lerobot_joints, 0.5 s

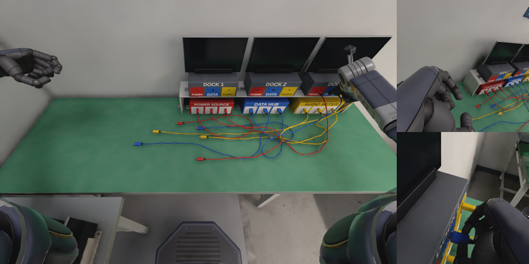R joints 56 81 -84 51 40 -65 105, 640 -585 946, 46 0 -89, -1 -100 0, 5, tips 16 33 106, 18 60 108, 7 45 63, -11 43 56, -22 42 51. L joints 66 72 -35 61 107 -103 9, 478 385 1140, -16 -81 -56, -98 19 0, 12, tips 18 -28 107, 17 -66 108, 6 -43 74, -10 -40 66, -21 -39 59. Torso joints 556. Base. Head 0 54. Camera 104 0 1407, 59 0 -81, 0 -100 0
{"right_j1.pos": 55.7, "right_j2.pos": 80.7, "right_j3.pos": -84.2, "right_j4.pos": 51.5, "right_j5.pos": 39.6, "right_j6.pos": -64.6, "right_j7.pos": 104.9, "right_grip.pos": 5, "right_thumb_x.pos": 15.6, "right_thumb_y.pos": 32.8, "right_thumb_z.pos": 106.4, "right_index_x.pos": 17.9, "right_index_y.pos": 60.2, "right_index_z.pos": 108.5, "right_middle_x.pos": 6.6, "right_middle_y.pos": 44.9, "right_middle_z.pos": 62.7, "right_ring_x.pos": -10.6, "right_ring_y.pos": 42.9, "right_ring_z.pos": 56.0, "right_little_x.pos": -21.9, "right_little_y.pos": 41.9, "right_little_z.pos": 51.2, "left_j1.pos": 66.4, "left_j2.pos": 72.3, "left_j3.pos": -34.6, "left_j4.pos": 61.3, "left_j5.pos": 106.7, "left_j6.pos": -103.0, "left_j7.pos": 8.5, "left_grip.pos": 12, "left_thumb_x.pos": 17.7, "left_thumb_y.pos": -27.9, "left_thumb_z.pos": 106.8, "left_index_x.pos": 17.4, "left_index_y.pos": -65.8, "left_index_z.pos": 107.8, "left_middle_x.pos": 6.3, "left_middle_y.pos": -43.5, "left_middle_z.pos": 74.0, "left_ring_x.pos": -10.2, "left_ring_y.pos": -39.7, "left_ring_z.pos": 65.8, "left_little_x.pos": -21.5, "left_little_y.pos": -39.1, "left_little_z.pos": 59.4, "t1.pos": 555.6, "forward.pos": 0.0, "left.pos": 0.0, "turn_left.pos": 0.0, "pan.pos": 0.1, "tilt.pos": 54.0}

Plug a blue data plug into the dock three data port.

{"right_j1.pos": 54.4, "right_j2.pos": 80.6, "right_j3.pos": -84.4, "right_j4.pos": 50.5, "right_j5.pos": 38.3, "right_j6.pos": -64.5, "right_j7.pos": 105.9, "right_grip.pos": 0, "right_thumb_x.pos": 20.7, "right_thumb_y.pos": 55.5, "right_thumb_z.pos": 93.3, "right_index_x.pos": 23.5, "right_index_y.pos": 37.9, "right_index_z.pos": 93.0, "right_middle_x.pos": 6.6, "right_middle_y.pos": 44.9, "right_middle_z.pos": 62.5, "right_ring_x.pos": -10.8, "right_ring_y.pos": 43.0, "right_ring_z.pos": 55.6, "right_little_x.pos": -21.5, "right_little_y.pos": 42.0, "right_little_z.pos": 51.2, "left_j1.pos": 66.3, "left_j2.pos": 72.3, "left_j3.pos": -34.7, "left_j4.pos": 61.2, "left_j5.pos": 106.7, "left_j6.pos": -103.0, "left_j7.pos": 8.4, "left_grip.pos": 12, "left_thumb_x.pos": 17.7, "left_thumb_y.pos": -28.0, "left_thumb_z.pos": 107.3, "left_index_x.pos": 17.9, "left_index_y.pos": -66.1, "left_index_z.pos": 107.8, "left_middle_x.pos": 6.3, "left_middle_y.pos": -43.6, "left_middle_z.pos": 74.3, "left_ring_x.pos": -10.4, "left_ring_y.pos": -39.8, "left_ring_z.pos": 66.0, "left_little_x.pos": -21.0, "left_little_y.pos": -39.6, "left_little_z.pos": 58.5, "t1.pos": 555.6, "forward.pos": 0.1, "left.pos": 0.0, "turn_left.pos": 0.0, "pan.pos": -0.1, "tilt.pos": 53.8}
